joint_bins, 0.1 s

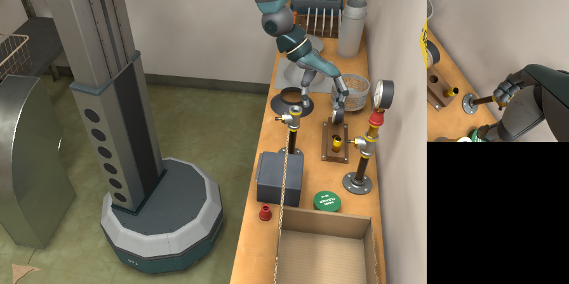R joints 8 68 95 -27 -27, 652 -89 207, 12 -29 -95, 97 22 6, 56, tips 15 11 125, 21 82 125, 4 82 126. Torso joints 980. Base. Camera 757 -920 862, -32 64 -70, 91 40 -5

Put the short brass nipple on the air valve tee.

121 143 118 117 106 127 128 126 128 128 126 128 128 125 128 128 128 128 128
